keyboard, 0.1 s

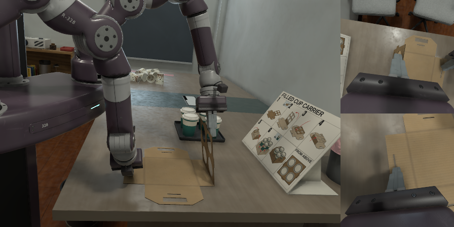R -87 474 788, 6 77 63, 99 -15 9, 0. L 172 319 806, 11 88 -46, -99 8 -10, 0. Base. Camera 493, 3 31 95, 99 -10 0

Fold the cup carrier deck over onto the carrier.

-
